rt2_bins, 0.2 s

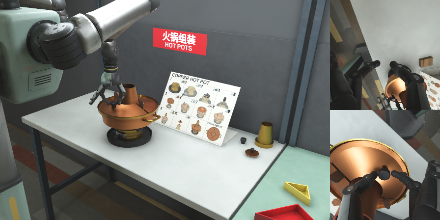R 439 -20 223, 0 1 -100, -67 74 0, 31, tips 0 -27 145, 23 96 135, 0 22 146, -23 97 134. L 461 329 324, 1 0 -100, 96 -29 1, 21, tips 0 20 145, 23 -102 129, 0 -19 146, -23 -103 129. Base. Camera -436 -990 748, 73 56 -40, 61 -79 1

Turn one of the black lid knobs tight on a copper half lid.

0 128 129 128 128 126 163 200 128 130 127 128 131 126 128 126 128 128 130 125 128 128 128 128 128 128 211 128 128 128 128 128 128 128 128 128 128 128 128 128 128 128
